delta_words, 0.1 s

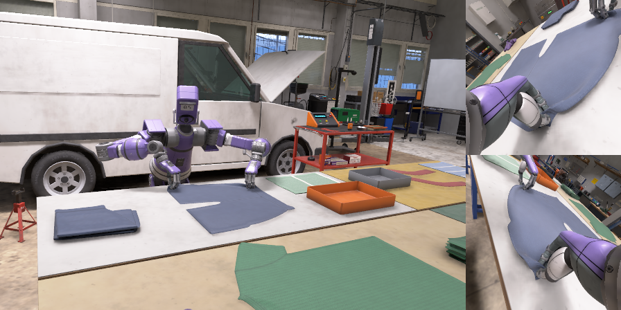R -278 598 1872, 0 100 0, 91 0 -43, 6, tips 15 35 125, 21 57 126, 4 57 126, -12 53 122. L 120 598 1947, 0 100 0, 32 0 95, 6, tips 14 -34 125, 21 -56 126, 4 -56 126, -12 -54 122. Base. Camera 615, 1 22 98, 100 -5 0

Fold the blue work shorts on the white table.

R down 2 near 1 tipaway 0 close 6t500507499i500494499m500493499r500494500 L down 2 near 1 tipaway 0 close 6t501495500i500507499m500506499r500506500
